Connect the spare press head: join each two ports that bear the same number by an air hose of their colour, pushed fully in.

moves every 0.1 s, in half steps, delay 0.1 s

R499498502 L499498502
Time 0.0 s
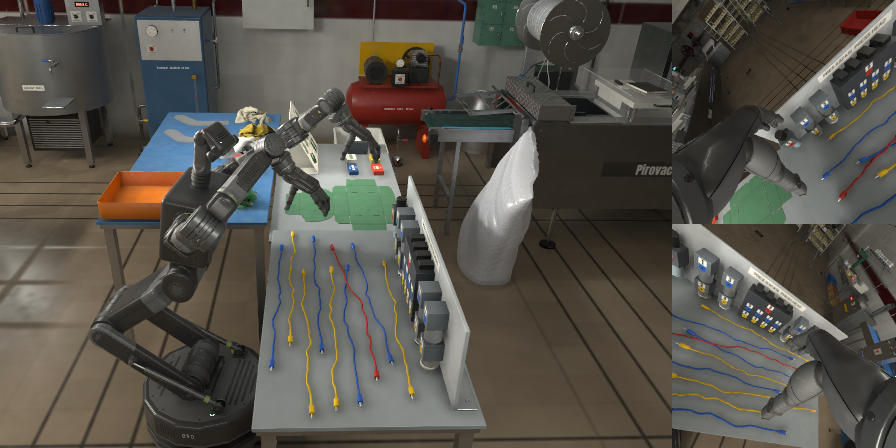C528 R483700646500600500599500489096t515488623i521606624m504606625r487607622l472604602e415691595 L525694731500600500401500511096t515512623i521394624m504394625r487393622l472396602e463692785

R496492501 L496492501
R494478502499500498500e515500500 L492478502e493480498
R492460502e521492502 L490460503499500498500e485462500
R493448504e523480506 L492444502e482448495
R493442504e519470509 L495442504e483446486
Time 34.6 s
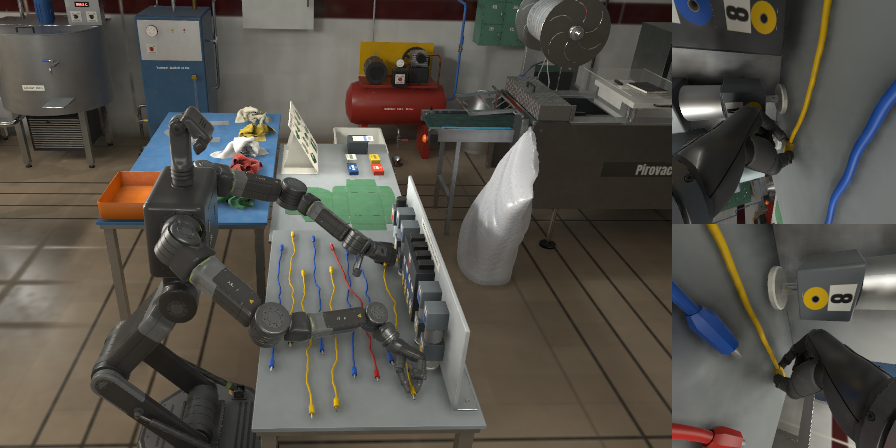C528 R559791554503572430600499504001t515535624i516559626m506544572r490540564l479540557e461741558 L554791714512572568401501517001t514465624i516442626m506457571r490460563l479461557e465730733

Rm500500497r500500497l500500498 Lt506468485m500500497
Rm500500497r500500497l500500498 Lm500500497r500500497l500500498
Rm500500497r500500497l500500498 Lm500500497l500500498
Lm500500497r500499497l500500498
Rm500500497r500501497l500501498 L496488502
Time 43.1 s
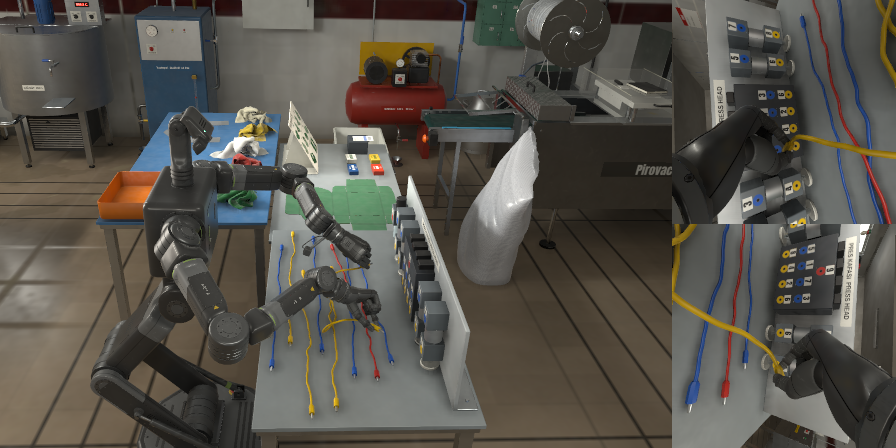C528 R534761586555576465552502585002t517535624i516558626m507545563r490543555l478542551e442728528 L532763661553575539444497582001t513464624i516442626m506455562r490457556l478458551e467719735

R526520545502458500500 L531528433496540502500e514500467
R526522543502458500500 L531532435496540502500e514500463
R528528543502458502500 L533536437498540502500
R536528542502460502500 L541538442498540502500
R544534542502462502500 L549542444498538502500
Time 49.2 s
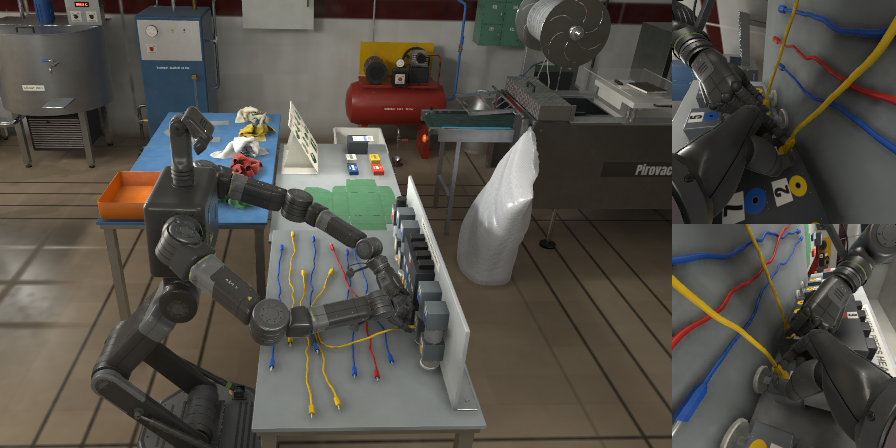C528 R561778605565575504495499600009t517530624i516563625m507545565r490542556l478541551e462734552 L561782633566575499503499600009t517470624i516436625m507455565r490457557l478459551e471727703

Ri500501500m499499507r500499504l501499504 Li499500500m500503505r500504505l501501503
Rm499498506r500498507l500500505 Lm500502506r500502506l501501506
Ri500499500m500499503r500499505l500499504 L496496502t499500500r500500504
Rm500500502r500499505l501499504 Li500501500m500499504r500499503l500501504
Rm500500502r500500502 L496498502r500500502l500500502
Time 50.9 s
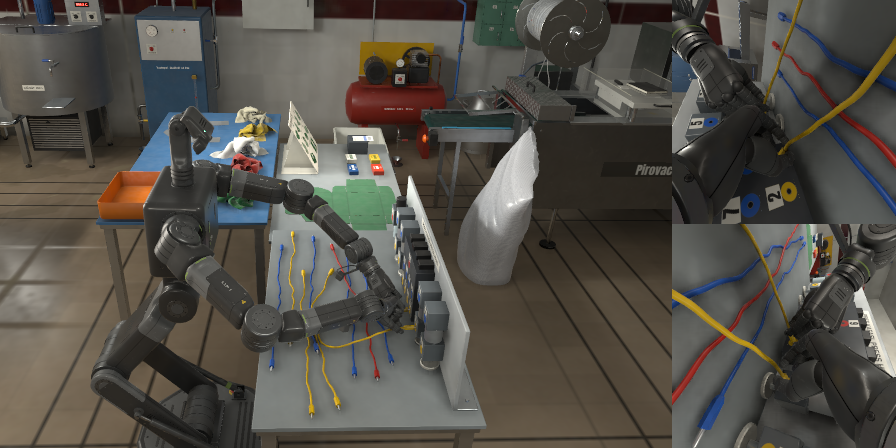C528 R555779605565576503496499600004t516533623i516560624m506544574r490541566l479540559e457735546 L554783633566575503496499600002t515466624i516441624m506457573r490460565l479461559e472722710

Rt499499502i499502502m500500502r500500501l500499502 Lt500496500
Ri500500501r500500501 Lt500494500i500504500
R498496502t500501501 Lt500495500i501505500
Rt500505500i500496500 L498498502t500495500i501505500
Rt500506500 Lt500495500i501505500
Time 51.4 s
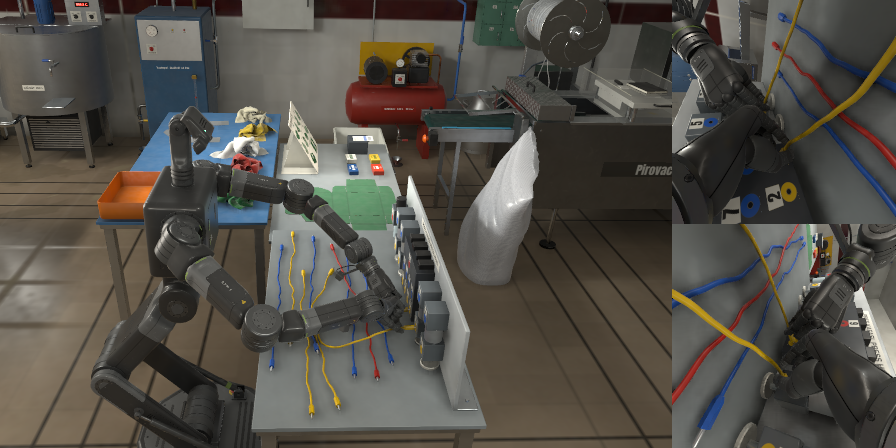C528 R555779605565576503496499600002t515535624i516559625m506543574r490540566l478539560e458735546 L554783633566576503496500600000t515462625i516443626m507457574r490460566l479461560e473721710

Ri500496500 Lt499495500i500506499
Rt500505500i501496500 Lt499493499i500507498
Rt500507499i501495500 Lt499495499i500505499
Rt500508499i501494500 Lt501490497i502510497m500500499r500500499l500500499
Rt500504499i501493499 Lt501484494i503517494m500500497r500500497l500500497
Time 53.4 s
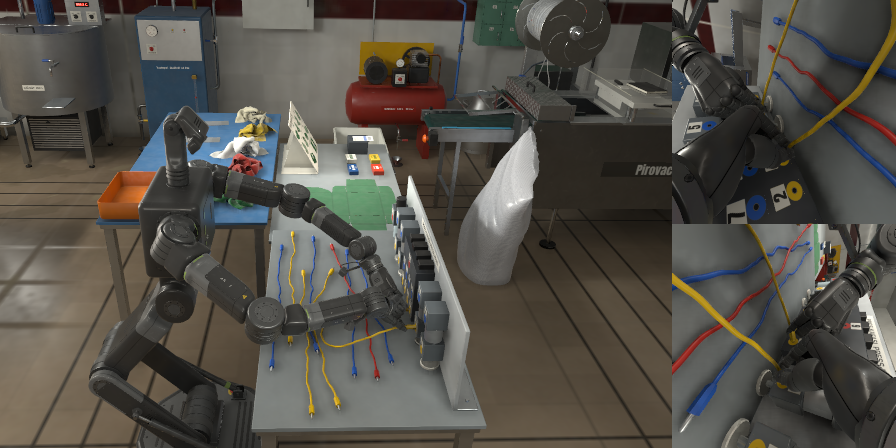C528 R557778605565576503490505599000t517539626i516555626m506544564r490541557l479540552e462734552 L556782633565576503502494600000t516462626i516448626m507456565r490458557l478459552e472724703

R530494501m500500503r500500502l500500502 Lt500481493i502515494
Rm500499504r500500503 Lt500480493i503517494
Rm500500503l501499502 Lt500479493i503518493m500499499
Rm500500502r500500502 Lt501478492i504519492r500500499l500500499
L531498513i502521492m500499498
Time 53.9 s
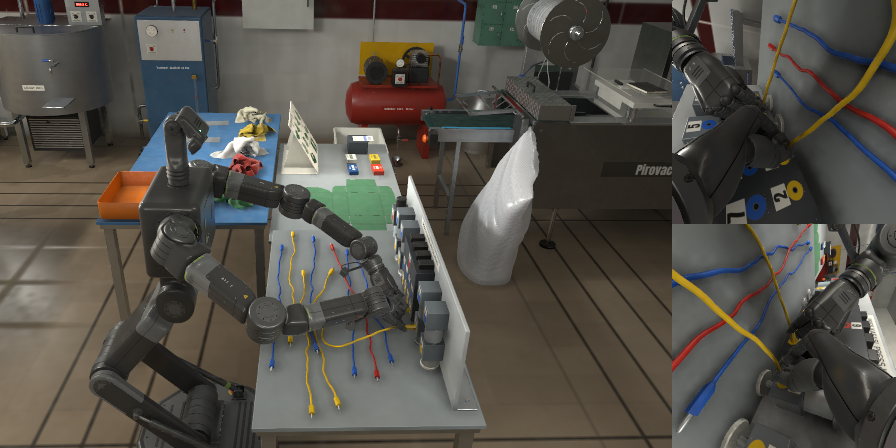C528 R557778605565576503490505599000t519539625i517555626m506544567r490541559l478540554e462733552 L556782633565576503502494600000t518460625i518446626m507456565r490458558l478459552e472724703

Rm500500501l500500501 Lr500499498
Ll500499499
Lt500480492i504519492
R526496501 L529496515t500479492i504520492
R514496501504508496500 L520496511496492496500t500481493i504519493
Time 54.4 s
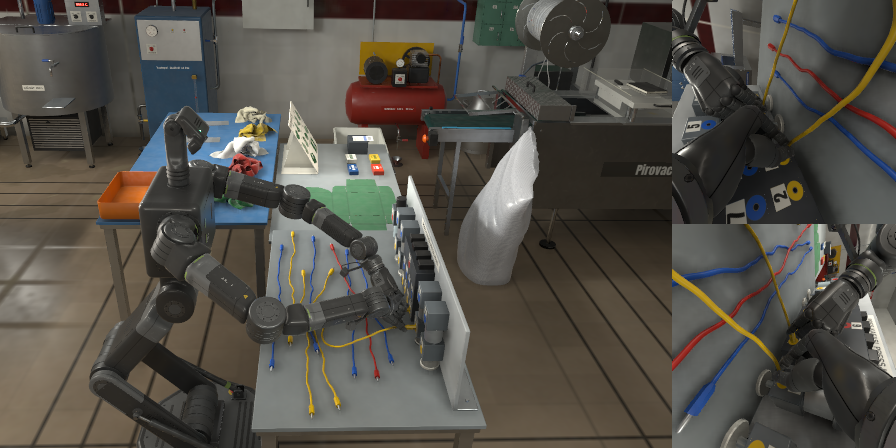C528 R557778605565576503490505599000t519539626i517555626m506544568r490541561l479540555e462734552 L556782633565576503502494600000t517459625i516446626m507455563r490457556l478458551e472724703

R504498500508512498500 L510496506492490496500t500484494i503516494
R498500502510510500500 L502496504490490498500t499490497i502511497m500501501r500501502l501501501e505478524
R496498504508508500500t497511496i501490497 L498498504492492498500t499490497i502509497m500501502
Rt497505498i500496499m500500502r500500502l500500502 L498496504t498496498i500503499m500501504r500502504l500500503
Rt496495499i499506500m500500505r500498503 L500496504498498500500t498506499i499493500m500501507r500501504l501501504
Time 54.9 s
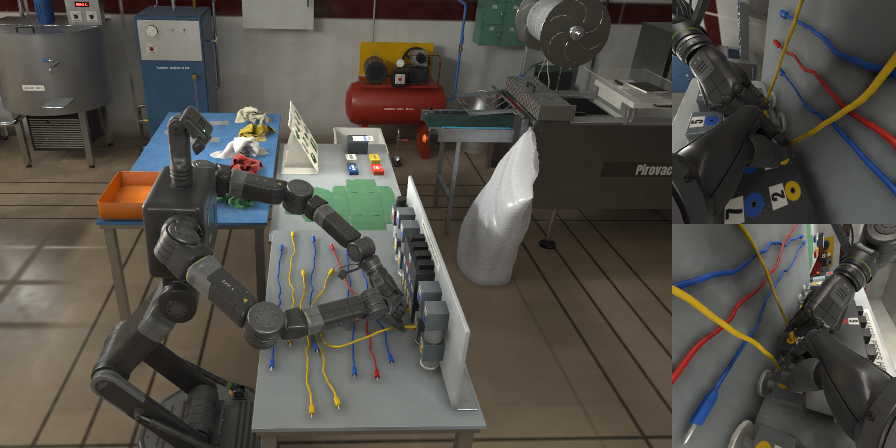C528 R557778606565576503497499600000t518538626i516554626m506544568r490541561l479540555e459734548 L556782633565576503496500600000t517461626i517447626m507456565r490458558l478459552e473720708

Rt497490499i499511500m500500505r500498504l500500503 Lt498511499i498488500m500501508r500502507l501502507
Rt497490499i499512499m500499504 Lt498511499i499487498m500500506
Rt498491499m500500502 L498494502i499489498m500500502r500501505
R496494500t499497500i499503500r500501502l501499502 Lt500503500i500496500m500500502r500500502
Ri500501500
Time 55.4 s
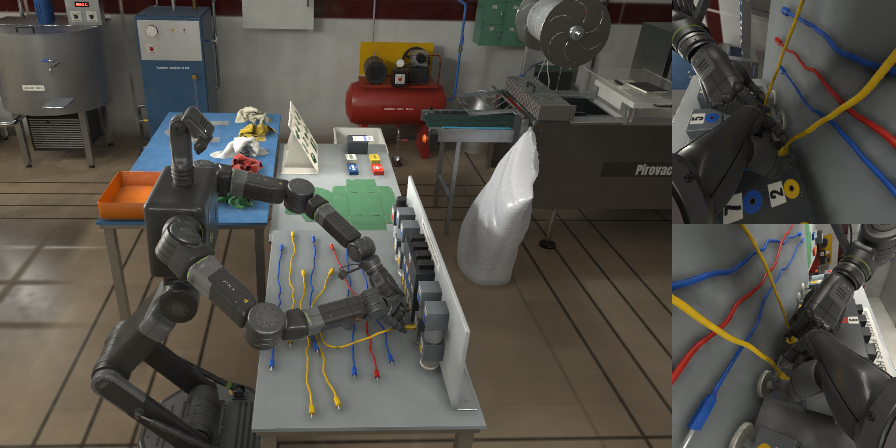C528 R557778606565576503497499600012t515528624i515565625m506543574r490539565l478540558e459735548 L556782633565576503495500600011t515472624i515434625m507457573r490460565l479461559e473720708

Li500502501
hold
hold
R498496502
R494490500 L494490502
R482472497496500500500 L482474503502500500500
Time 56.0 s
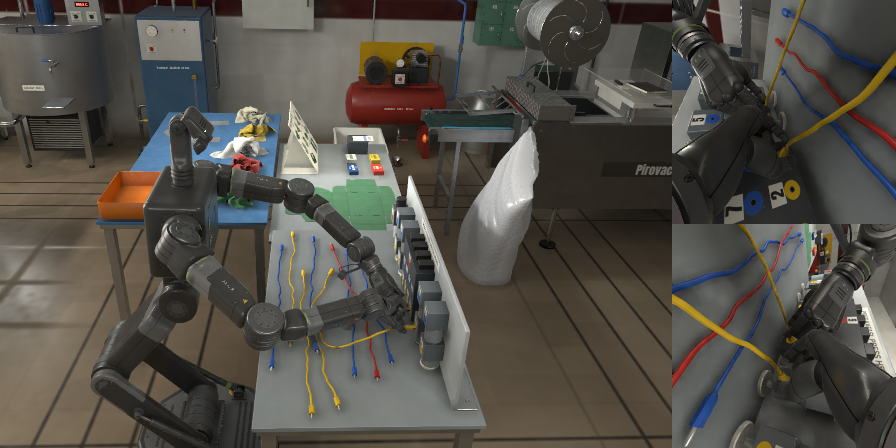C528 R557778606565576503497499600013t515527625i515566625m506544575r491540566l479539560e459735548 L556782633565576503495500600012t515472625i515434626m507457575r490460566l479461559e473720708

R470456489494502500500 L469458511506498500500
R457442478494512498500 L455446524508492500500e500464552
R449440466494522498500 L448440534506484500500
R452446458496530498500 L448444546504474500500
R458458454498536500500e464466452 L452450552504468498500
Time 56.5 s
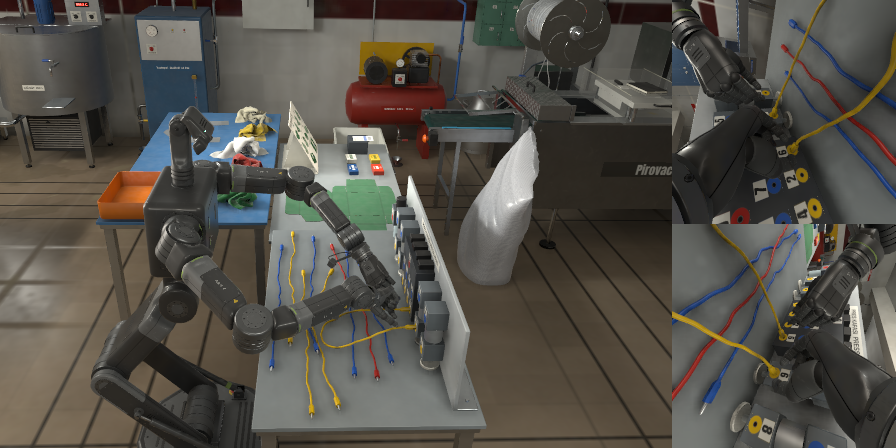C528 R547765598566574490510504599013t515527625i515566625m506544575r491540566l479539560e451727535 L546770639564576513486495599012t515472625i515434626m507457575r490460566l479461559e473712721

R462474454498538500500 L457462556502464498500
R466480454500540500500 L464468554500462498500
R470484455500540498500 L468476555500462498500
R470486455500540498500 L466478555500464498500
R468488455500540498500 L463484556500464498500
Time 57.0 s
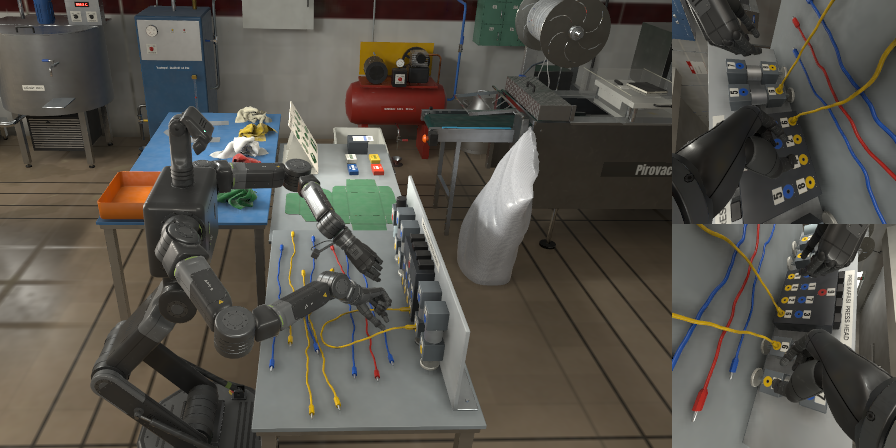C528 R538761585560574468543504590013t515527625i515566625m506544575r491540566l479539560e443724527 L536762654558574533456495590012t515472625i515434626m507457575r490460566l479461559e470711732

R468490453500540498500 L461486558500464498500
R466496450500540500500 L459492560502462498500
R462498446498540500500 L457494564502462500500e491498522
R458502444498540500500 L453498566502464500500e489498524
R457506442498540502500 L451504570502464500500e487504527
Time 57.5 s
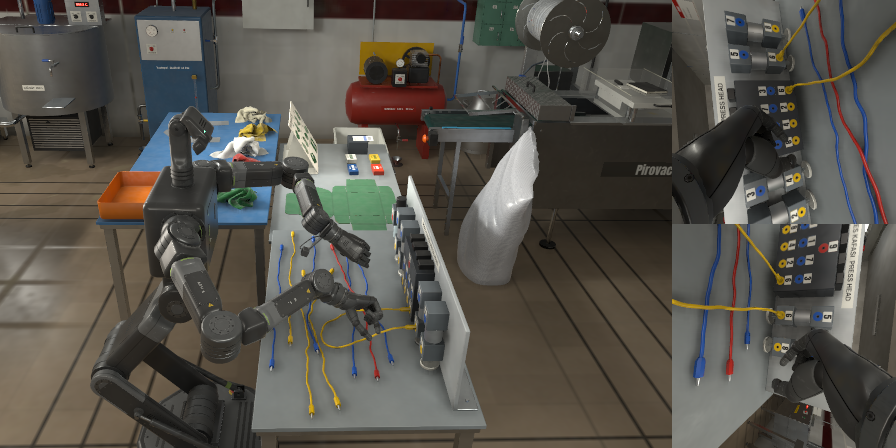C528 R530760573548573451568504573013t515527625i515566625m506544575r491540566l479539560e437724524 L527760668547573548432496573012t515472625i515434626m507457575r490460566l479461559e468712737

R455510440498540502500 L447512572502464502500e487506525
R451516436498540504500 L443518576502462502500
R447522432498540504500 L441524575502464502500
R443530429498540504500 L439534575502466502500e481512531
R445542433498538502500 L443546572500468502500e481514527
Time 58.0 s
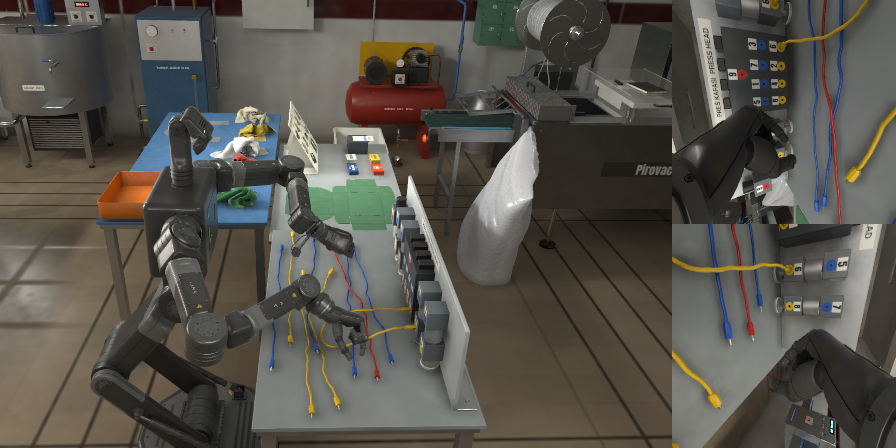C528 R518764555527573438589506545013t515527625i515566625m506544575r491540566l479539560e429722519 L513765686530573561413495549012t515472625i515434626m507457575r490460566l479461559e463714745

R447554436498536500500 L449554566500470500500
R460560452498528500500 L462558546502478500500
R475554473498516498500 L477550529502488498500
R490538490500508498500 L489536514
R496522498500502498500 L496522506
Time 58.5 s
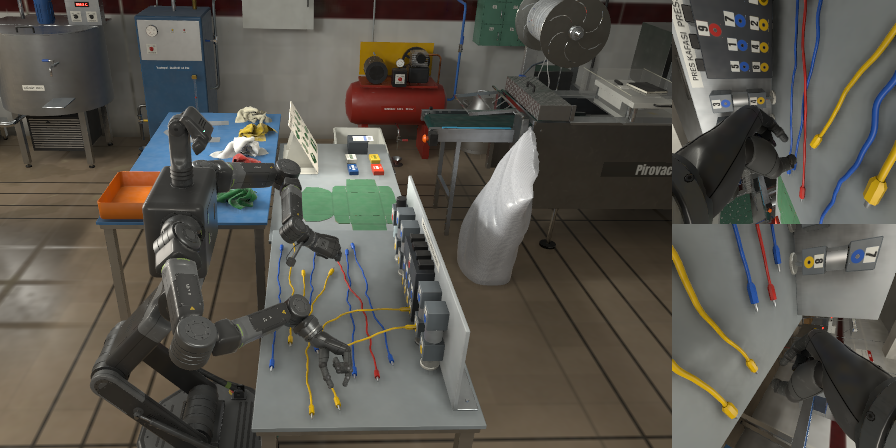C528 R507778543511573432597506523013t515527625i515566625m506544575r491540566l479539560e422723517 L502778699518573566405495531012t515472625i515434626m507457575r490460566l479461559e458721750

R498508502 L500510502
R498502502
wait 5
L500500502
L502500502
hold
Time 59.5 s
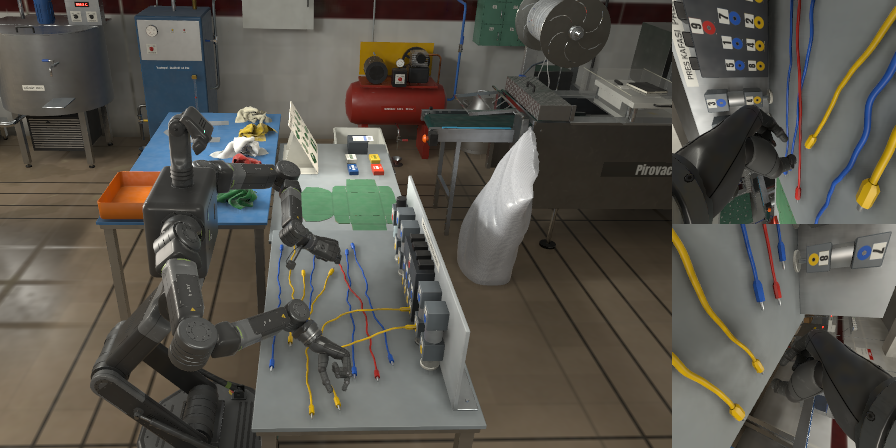C528 R507780542512573432597506523013t515527625i515566625m506544575r491540566l479539560e422723517 L503780699518573566405495532012t515472625i515434626m507457575r490460566l479461559e458722750

hold
hold
R498508504500500498500 L498510502500498498500
R498520506500500494500 L498522502498498494500
R498536506500500492500 L498538502498500494500
R500544506500500492500 L498544500498500492500e498522492
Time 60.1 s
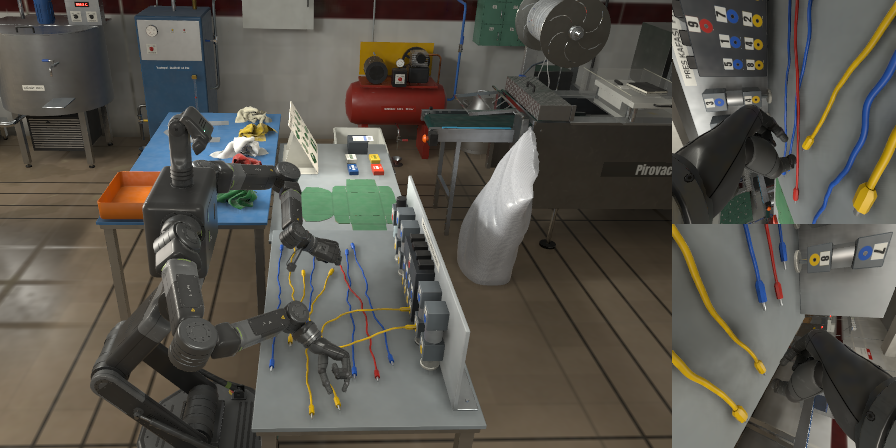C528 R507782543513573432597504523013t515527625i515566625m506544575r491540566l479539560e422724517 L503782699519573566405496531012t515472625i515434626m507457575r490460566l479461559e458723750

R498540504 L498542500
R498528502498500496500 L500530500500500496500
R498518502 L498518502
R500510502 L498508502
L498504502
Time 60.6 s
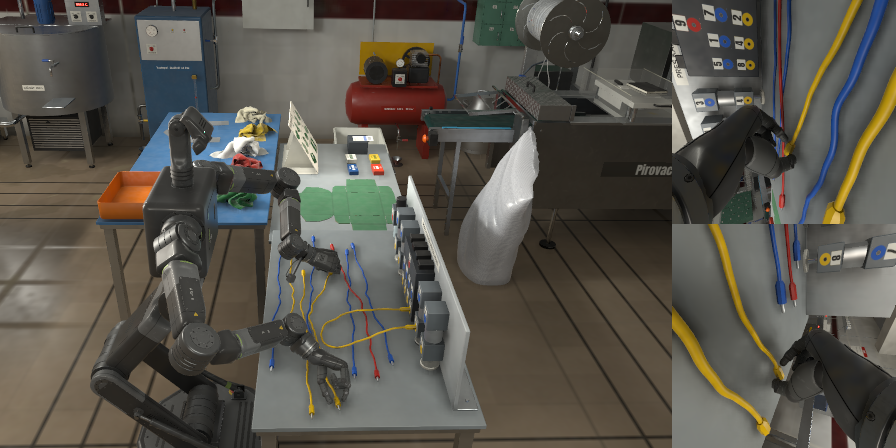C528 R507791543516572432597500523013t515527625i515566625m506544575r491540566l479539560e422729519 L503791698522572566405500531012t515472625i515434626m507457575r490460566l479461559e458728748

hold
hold
Rt501504500i500498501 Lt500497500i500504500
Rt501506500i500496501 Lt501495500i501506500
Li501507500
Rt501506500i501493500 Lt501495500i501508500
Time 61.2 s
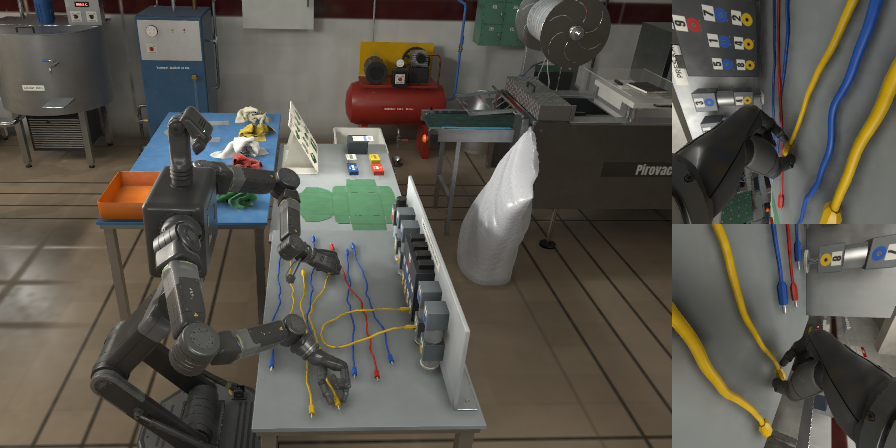C528 R507791543516572432597499523008t515531625i515564626m506544575r491540566l479539560e422729519 L503791698522572566405501531008t514469625i515436626m507457575r490460566l479461559e458728748

Rt500505500i501491499 Lt500495500i501508499
Rt500506500i501491499 Lt500495500i501509499
Rt501506498i502491497 Lt501494498i502510497m499500499
Rt503519493i504479492m500500497r499500497l500500498 Lt502482493i504522491m500500497r500499498l500500498
Rt504530486i506469485l500500497 L498502504t504470486i507533483r500500497
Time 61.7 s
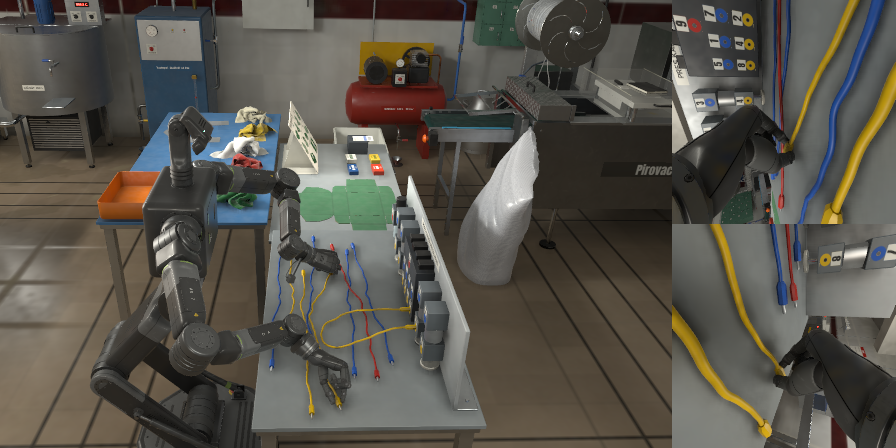C528 R507791543516572432597499523003t515535625i516560626m506544575r491540566l479539560e422729519 L503791698522572566405501531003t515466625i515441627m506457574r490460566l479461559e458728748

Rt504534483i507465482m500500497 Lt504467484i507534482m500500497l501500497
Rm500500497r500500497l501500497 Lt504467484i507534482m500500497r500500497
Rt504532484m500500497r500500497 Lm500500497r500500497l501499498
Rm500500497l501501498 Lm500500497r500500497l500500498
Rm500500497r500500497l500500498 Lt505468485m500500497r500500497l500500498
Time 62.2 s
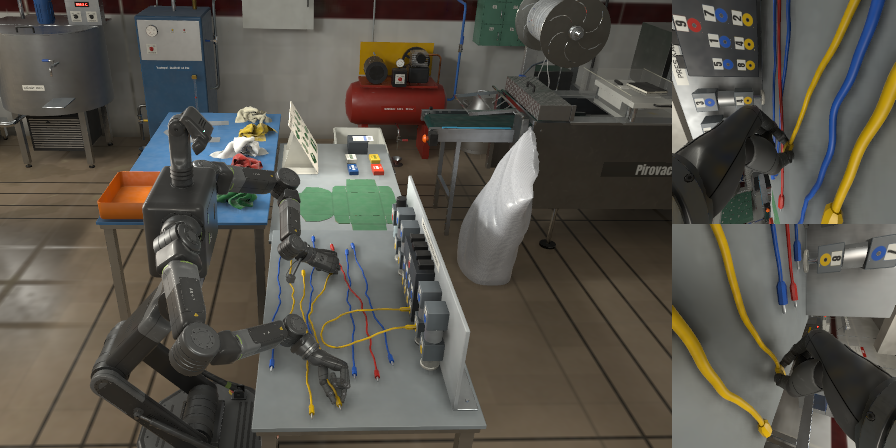C528 R507791543516572432597499523000t515537624i515560626m506544570r490540562l479539556e422729519 L503791698522572566405501531001t515465624i516442626m506457569r490460561l479460556e458728748

hold
Rm500500497r500501497l500500498 Lm500500497r500499497l500499498
R498488502500500502500 L498490502
R496468504500500504500m500500497r500501498l500501498 L496466502500498504500m500500497l500499498
R494440508500502506500t504529487i506467484m500500497r500501498e502472492 L490438502500496508500t504471487i506532484m500500497r499499498
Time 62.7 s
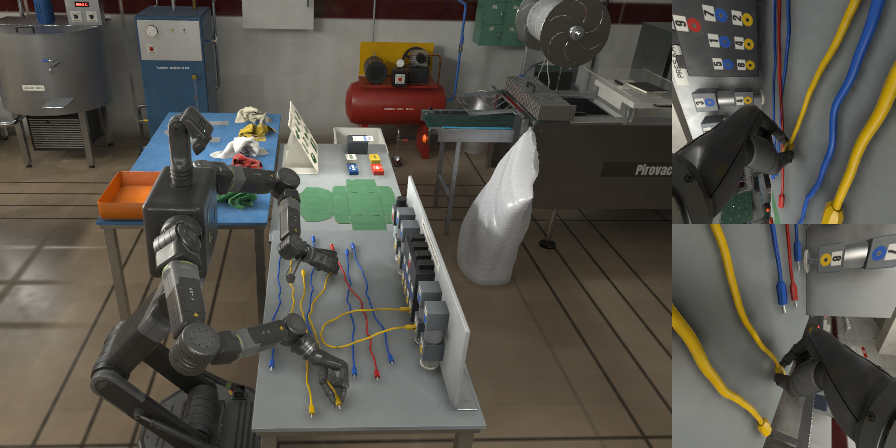C528 R507789543515572432597501523000t515537624i515560626m506544565r490541558l479540553e422728518 L503789698521572566405500531001t515465624i516442626m507456565r491459558l479459552e458727748

R483422511499504512500t503521492i505475490l500501498e506464492 L480416503499494514500t503479492i504524490l500499498
R469414517497504518500t502515495i503481493m500501498r500501498 L464410506501490520500t502485495i503518494m500499498
R457418520497506524500r500501499l500501499 L449416512503486524500t503482493i503521491r500499499l500499499e508458504
R445426524497508528500t503519493i504478492r500502499 L437428515505482528500t503478492i503525489r500498499e510454502
R437438525495510530500t503523491i505475490l500501500 L431442519505482530500t504475490i504528487e510444498
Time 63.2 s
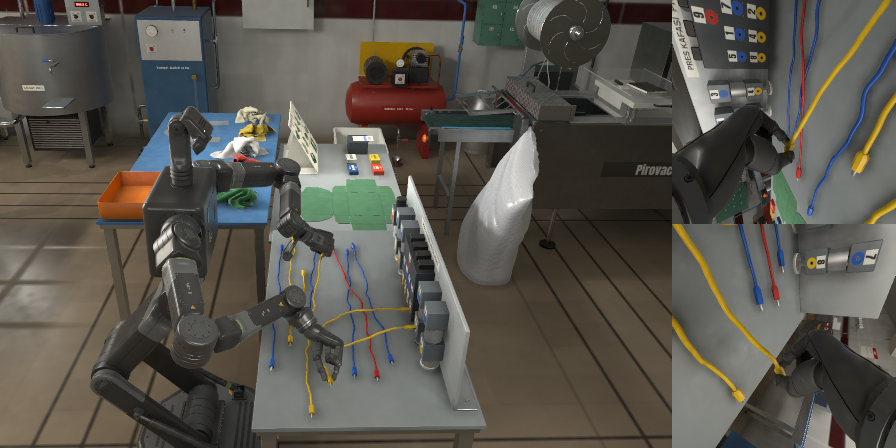C528 R500772547503572431597514519002t515536625i515560626m507545563r490542556l478541551e423722517 L494771700505573568404486523002t515466624i517442626m507455562r490458556l478458551e459719750

R431450525495512530500t503526489i505472488 L429454521505480530500t504471487i504530485e510436496
R427458527495512532500t504529487i506469485 L427464523505480530500t505468485i507532483e506440498
R423466527495512532500t504532485i507467483 L425472523507480530500t505467484i507533482e504444500
R421474528495512532500t505533483i507465481 L423478523507478530500e502446500
R429482525497512528500e528482509 L429484521505480528500i507534482e498448500
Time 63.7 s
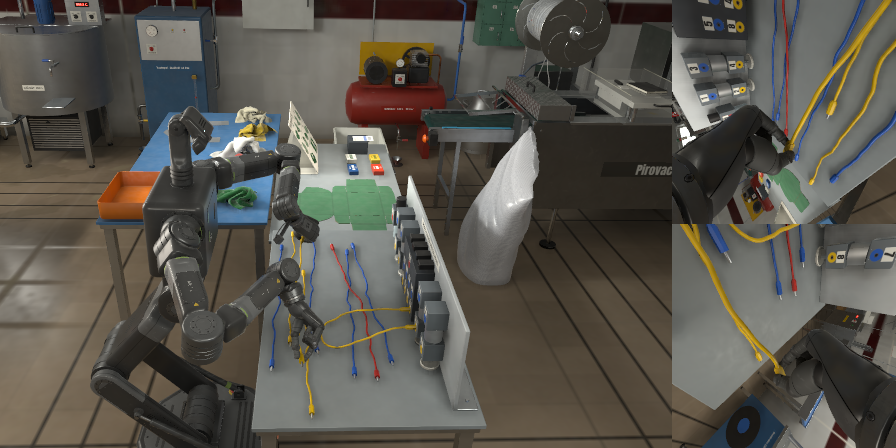C528 R479760553476566429590542508001t515536624i516559626m507545563r490543556l478542551e429720519 L473760705473567569409458505001t515465624i516442626m507455562r490457555l478458551e461702750

R441488521497510524500e528452503 L443490517503484524500e498458500
R459490512497508516500e520448501 L461494514503488516500e498470500
R480494507498506508500e512472501 Le500486500
R494498504t504529487i507468484 Lt503475489i505527487
Rt502522492i504476490 Lt502483494i503520492m500499499
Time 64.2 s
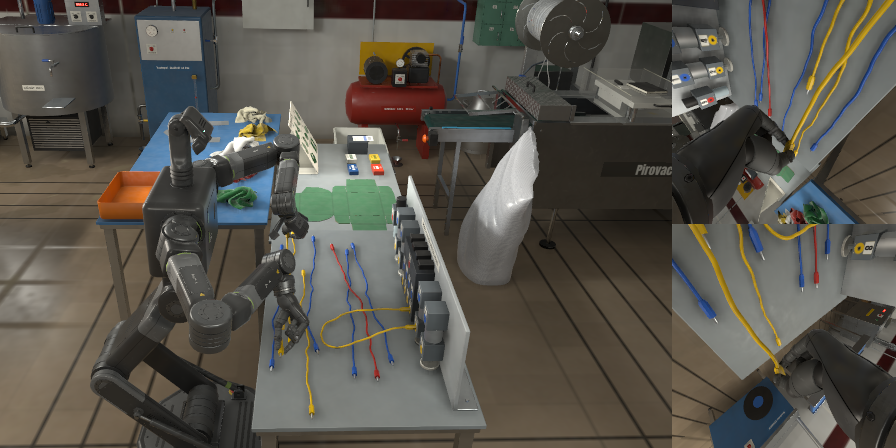C528 R470758556465561429585552503001t515536624i516559626m507545563r490543556l478542551e433712519 L464759708460561568415448496001t516465624i516442626m507455562r490457555l478458551e460696750

Rt501515495i503482493m500500499 Lt502485495i503517494m500499500
Rt502516495 Lt502484495
hold
Rt503517494m500500501
hold
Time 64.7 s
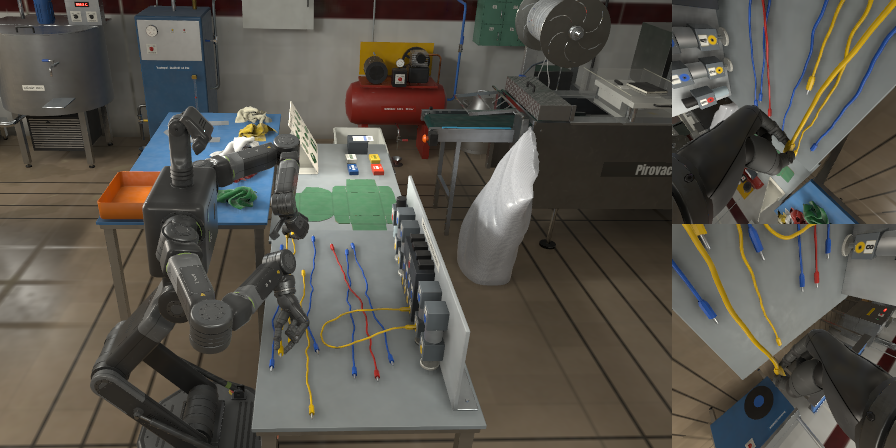C528 R470758556465561429585552503003t515534625i516559626m507545562r490543556l478542551e433712519 L464759708460561568415448496003t516466624i517442626m507454562r490457555l478458551e460696750

R500500502
hold
hold
hold
hold
hold
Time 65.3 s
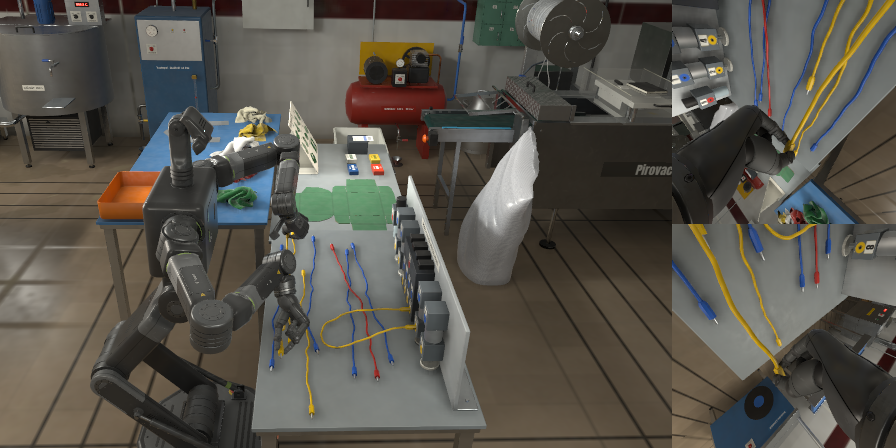C528 R470759556465561429585552503003t516535625i516559626m507545563r490543556l478542551e433713519 L464759708460561568415448496003t516466624i517442626m507454562r490457555l478458551e460696750

hold
R513496521502492496500 L512498499496506496500e498482500
R530496541504484490500 L530498497494514490500e496464498
R549496564509476484500 L550496498493524484500e492452498
R561496577511470480500 L562496499491530480500e488460503
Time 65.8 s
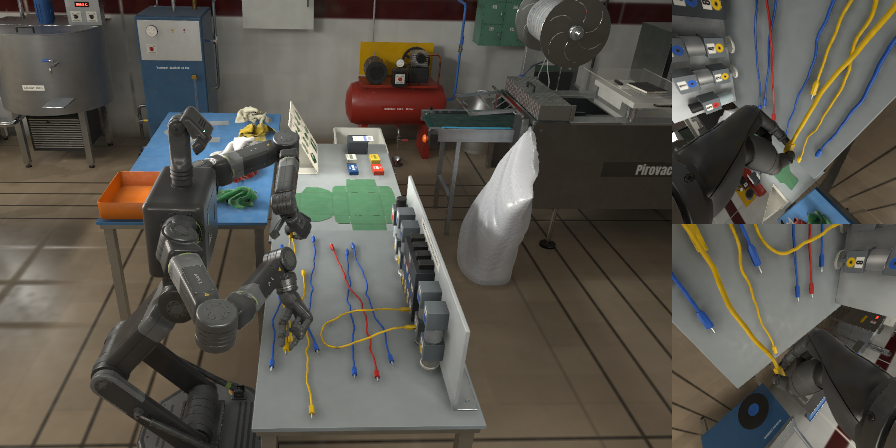C528 R474759561472564428587548510003t516535625i516559626m507545563r490543556l478542551e436713521 L469759707467565569412452503003t516466624i517442626m507454562r490457555l478458551e460692750

R566496583511466480500 L568496497489532479500t503482493i502519492e483476515
R566496583513466481500t501521492i504480492 L568496497489534479500t503479492i503523490e481492521
R566500583513466481500t501524490i504477490 L568498497489536479500t504475490i505525488e479512529
R566496583513464481500t502527488i505473488 L568496497489536479500t504472488i506528487e474514537
R564500585511464482500t504530487i503470485 L566500499489536479500t504469486i506530485
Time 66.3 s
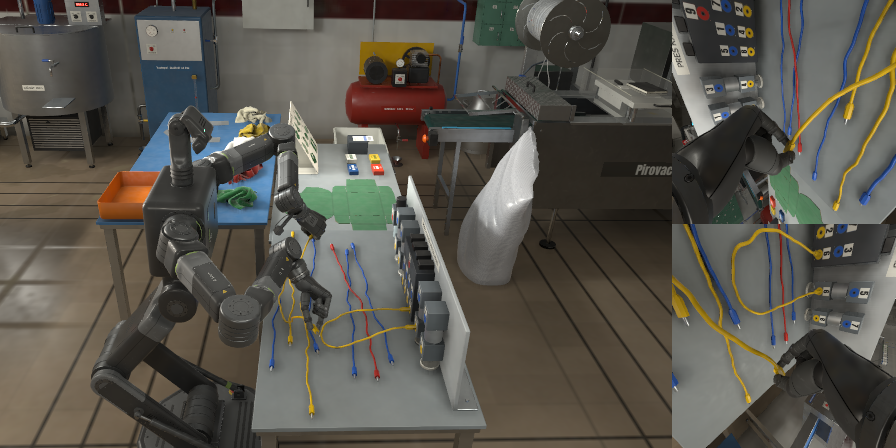C528 R495759584507574433586530542001t513536624i519559626m507545563r490543556l478542551e449716531 L489758706502574567411471535002t516466624i516443626m507454562r490457555l478458551e455688756

R562502585513464483500t507531485i503467482 L566502499489536481500t504466484i507533483
R566500585513462483500t509533484i506466482 L566498497489536481500
R562506583513462485500 L564504497491536484500t504467484i507533482
R562508585511462484500t510533484 L564506499491536486500
R560510585511462486500e523510529 L564506499491538488500
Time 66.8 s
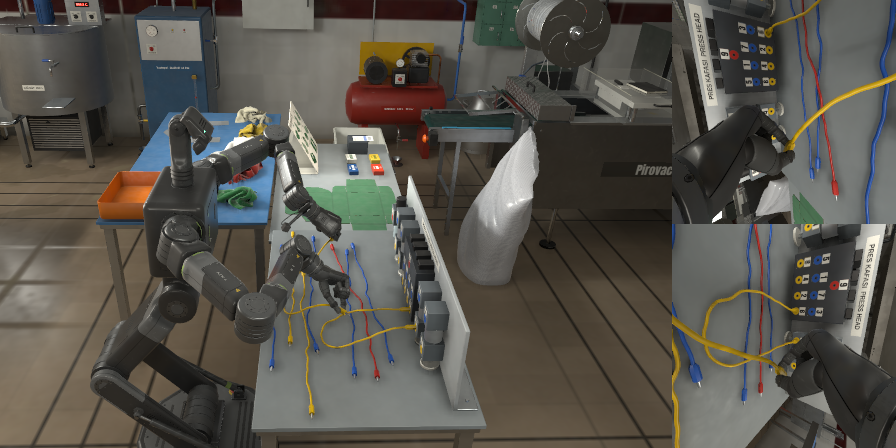C528 R512760606537577448570514570001t512536624i516559626m507545563r490543556l478542551e457721539 L508759705533577555424487563002t516465624i516442626m507454562r490457555l478458551e448693764

R558512587511460488500 L562508499489538487500
R558514587510460490500 L560510497491540488500
R554520587508460492500 L558514497492540492500e490508510
R554522589508458494500 L556516497492540494500e496500504
R550526588506458498500 L552518496494540498500
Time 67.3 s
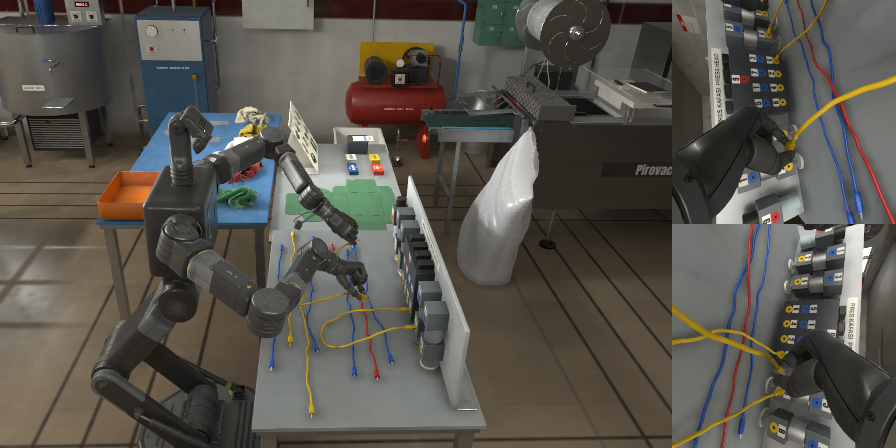C528 R527764627556576467546504588002t516536624i516559626m507545563r490543556l478542551e462723546 L523762704553576537446496584002t516465624i516442626m507454562r490457555l478458551e445695767

R548530586504458500500 L548522494496540500500
R548532586504460500500 L550522492496540502500
R548536580504462502500 L550526494496538502500
R541530562504470502500 L546520498498530500500
R532520537502480500500t502534483 L538510500498520498500t503471487i506531485e541464440
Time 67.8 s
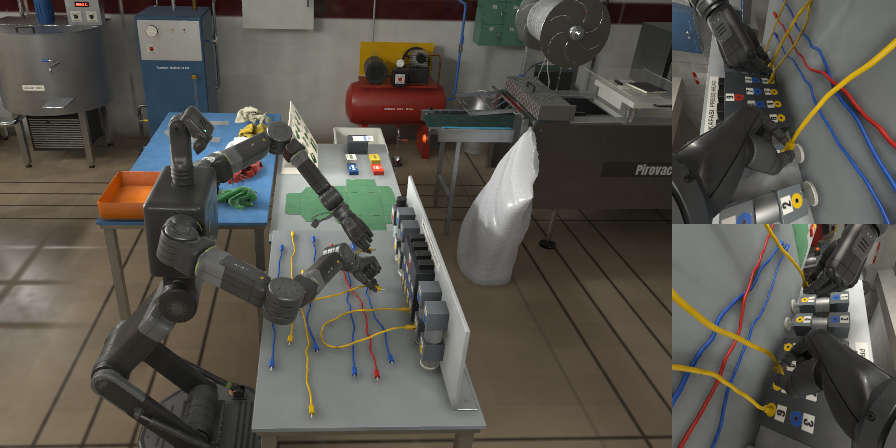C528 R541773651562578491512502599002t518536624i516558626m507545563r490543556l478542551e471724563 L537770702562578514479499598002t516465624i516442626m507454562r490457555l478458551e454684755

R525518525502486500500 L528508497498514498500t503474489i506528487e528496463
R523514523502488500500t501531486i506469485e513492533 L522514497498514500500t502481493i504520492e523512473
R523514525502488500500t500523491i504477490m500500499e512492535 L526516497500514500500t501485495i503517494e525518473
R527514523502488500500t499516494i503483494e512496539 L530518499500514500500i502518493e525524473
R533522520502490500500e510506544 L538520500500512500500t502485495e525536473
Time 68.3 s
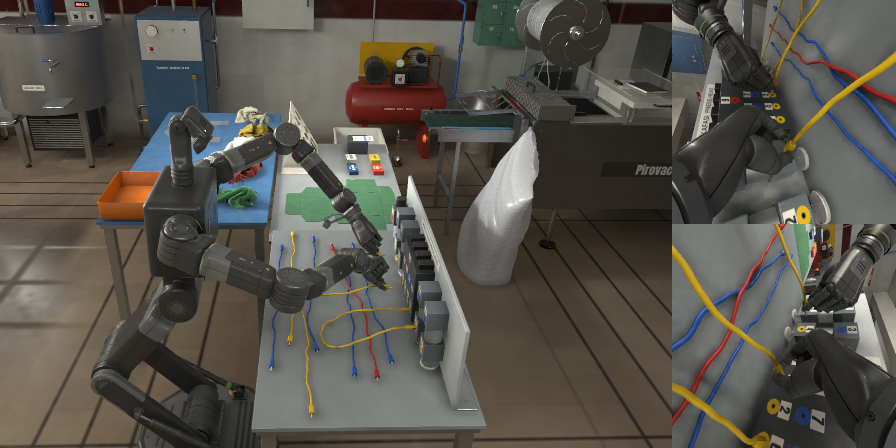C528 R548777658563578499500501600002t517535624i518559626m507545562r490543556l478542551e475723572 L545773701563577506491500600002t514466624i517442626m507454562r490457555l478458551e460686748

R535522516502492500500e508512546 L538522500500508500500e525540473
R526518509m500500501 L528516497500504500500e519534479
R514508505500498498500 L514508499t504484495i503517494e510524490
R504500500 L504500498e506514496
Le502512502
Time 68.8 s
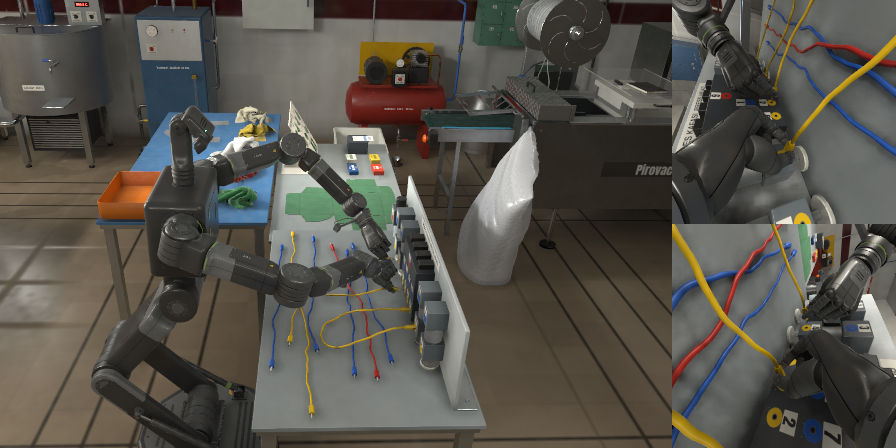C528 R554781661563578502496500600002t515535624i516559626m507545563r490543556l478542551e476724579 L552777701563578503495500600003t515466624i516442626m507454562r490457555l478458551e464692744

R498498496 L498498498500500500500
R500496498
L498500498
hold
hold
hold
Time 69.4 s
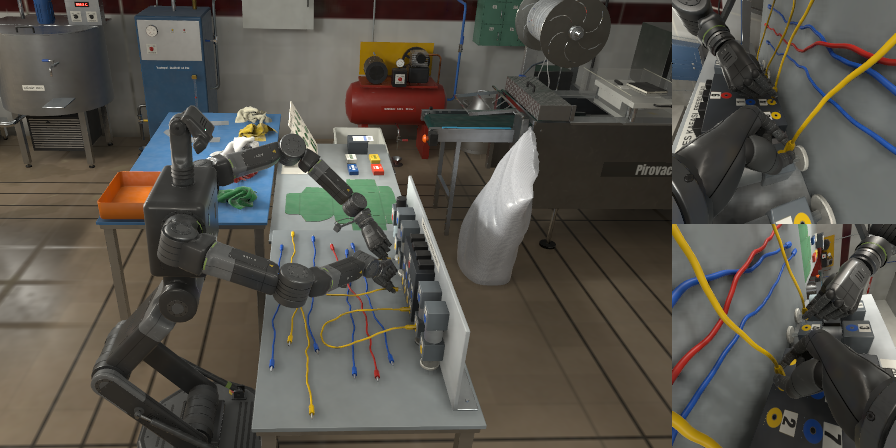C528 R554781660563577502497500600002t515535624i516559626m507545563r490543556l478542551e476725579 L552777701563578503495500600003t516466624i516442626m507454562r490457555l478458551e463693745

hold
R496496494 L496496496
hold
R496496496
L498496498
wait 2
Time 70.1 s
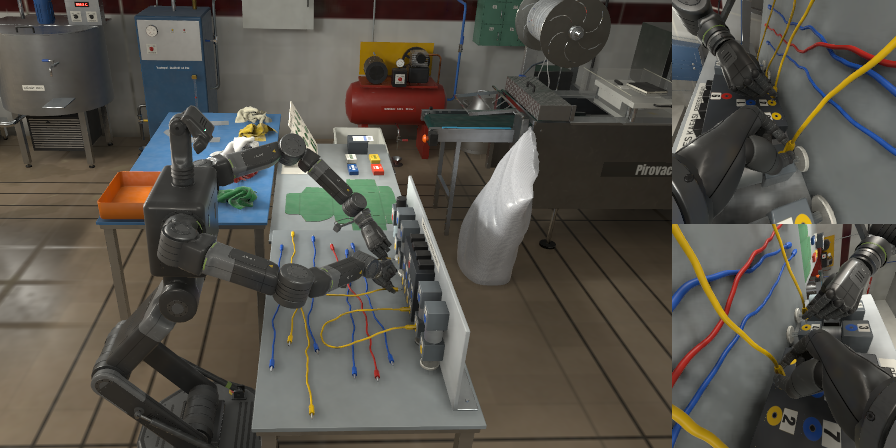C528 R554781660563577502497500600002t515535624i516559626m507545563r490543556l478542551e476725579 L552777701563578503495500600003t516466624i516442626m507454562r490457555l478458550e463693745

R502500498500498496500 L506498496500502498500
R506502496500498494500 L512500493500504498500
R508502496 L514500495500504498500
R508498498 L512496497
R508496498500498498500 L512496501e506516494
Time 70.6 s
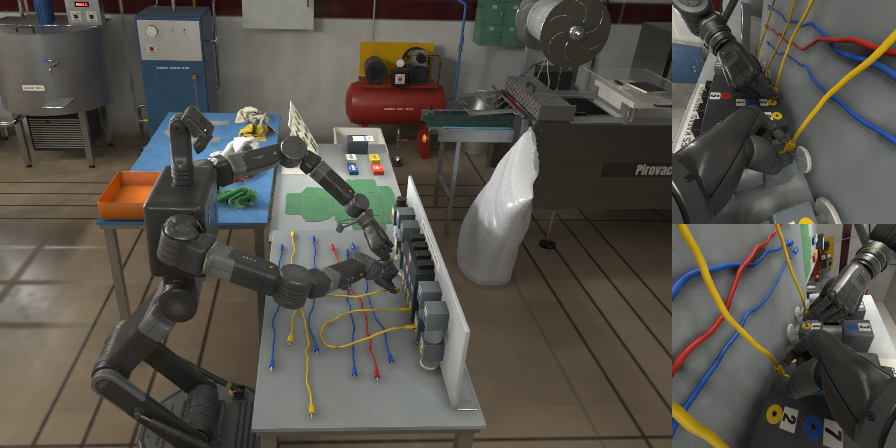C528 R556782660565576503496500600002t515535624i516559626m507545563r490543556l478542551e475726579 L554778700564577501498500600003t516466624i516442626m507454562r490457555l478458551e465694743

R510496498 L510498500t501483494e504518496
R512498497500498498500 L512498503500502500500e504522496
R514496497500496498500t502518494i503481493 L514494503500504498500
R518498493t501521492i504477491 L518496503500504498500t502480493i504521492
R520498493500498500500t501525490i504474488 L520496503t502477491i504524489
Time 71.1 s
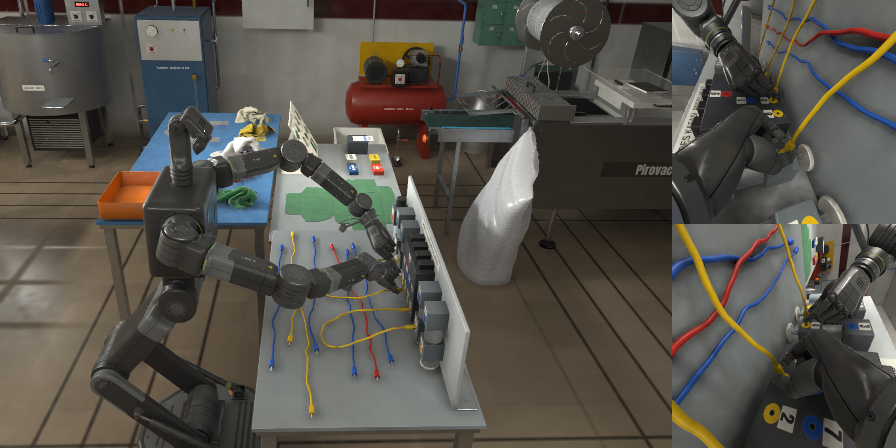C528 R558781660566575505493500600002t517535624i515559626m507545563r490543556l478542551e475727582 L557777701564577500500501600002t517466624i518442627m507454562r490457555l478458551e466698742

R516500495t502528488i506471486 L518498503t502474489i503527487
Rt502531486i507469484 Lt501471487i500530484
R510498494t502534484i506466482 Lt503469485i503533482
Lt504468485i506534482
Rt501534484
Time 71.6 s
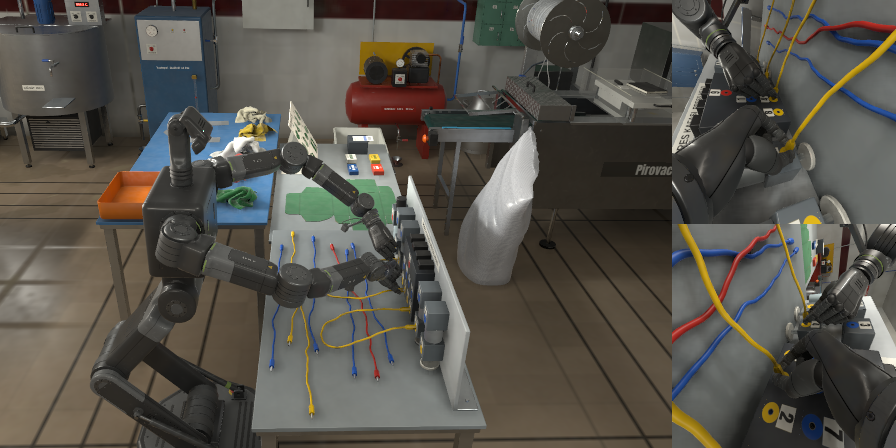C528 R559782660565576505492500600002t518536624i516558626m507545563r490543556l478542551e475728583 L558777701564577499501501600001t516465624i516442626m507454562r490457555l478458551e466699740

Rt501533484
R508498494t500518494i503482493 L506496502t501483494i503518493
R502498496t501500500i500499500 L500496502t500499500i501500500e493502512
R500498498500500500500t500499500i500501500 L498496502t500501500i500499500
Rt500498500i500501500 Lt500501500i500499500
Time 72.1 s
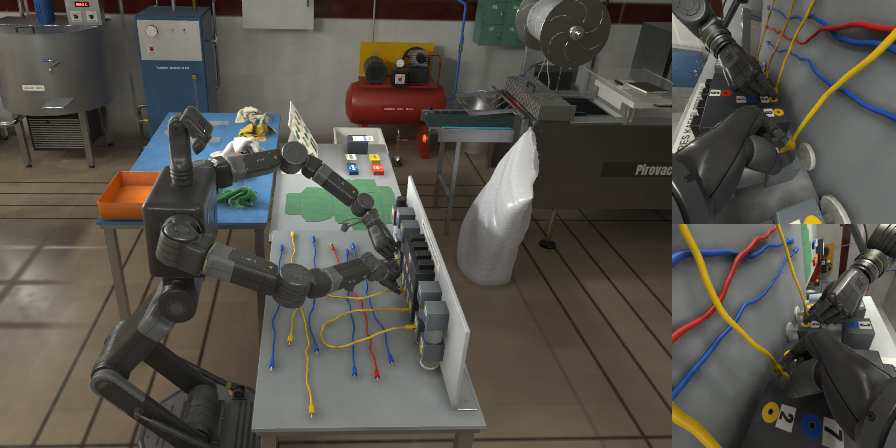C528 R559782660565576505492500600004t518534625i516560626m507545563r490543556l478542551e475727583 L558777701564577499500500600004t516466624i516440627m507454562r490457555l478458551e466699742

Ri500501499 Lt500502499i500499499
Rt500498499i500502499 L496496498t500503499i500498499
Rt498495499i499505499m500498503r500498504l501499503 Lt499506500i499495499m500501504r500502504l500501503
Rt498496500m500499504l500499503 Lt499504500m500500505r500501503
Rt498498500i500502500m500499507r500498507l501498506 Lt499501501i499498500m500501504r500502507l501502506
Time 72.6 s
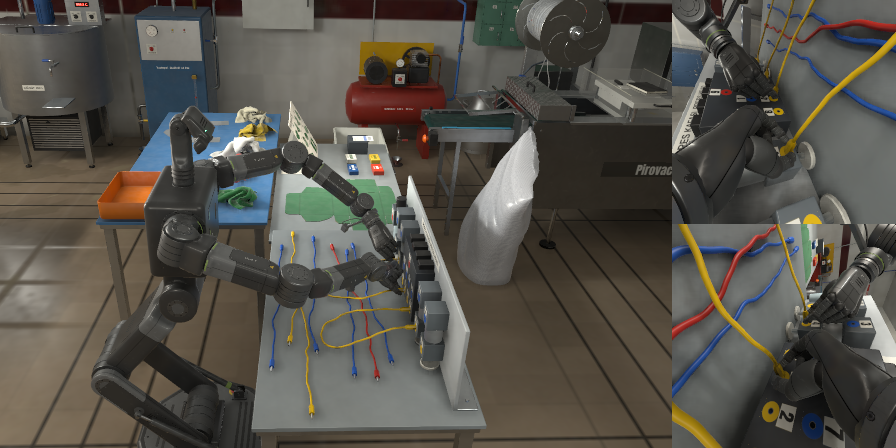C528 R559782660565576505492500600010t517529624i515565625m507544565r490542558l478541553e475727583 L558777701564576500500500600011t516471624i515435625m507455565r490458558l478459553e465699743

Rm500500504l500499504 Lm500501506r500501504l500501503
Rt499501500l500500503 Lm500500504l501502504
R496498500i500499500m500500502r500500502l500500502 Lm499499504r500500502l501501503
Rr500500502 Lm499500502r500500502
Lm500500502r500500502
